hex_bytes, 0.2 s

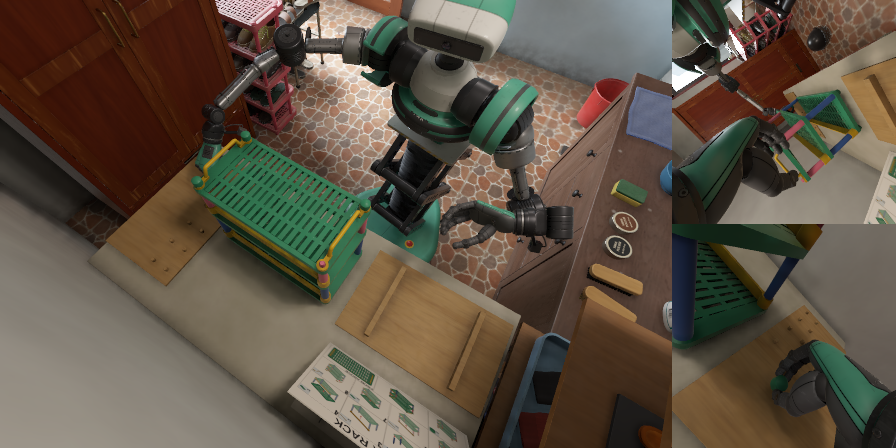R -393 939 661, -1 100 -1, -31 -1 -95, 18, tips 15 30 124, 24 63 125, 6 63 125, -10 41 57, -22 41 52. L 281 706 332, -87 22 -43, 37 -27 -89, 34, tips 15 -22 124, 21 -71 125, 4 -71 125, -13 -72 121, -27 -74 109. Base. Camera 1820, 1 89 46, 100 -1 0

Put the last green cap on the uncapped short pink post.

85875358B800800800F8B7FE81D7F47F77EF7FE7FF7EB7F77F980D7FA800800800800800800800800800A63800800800800800800800800800800800800800800800800800800
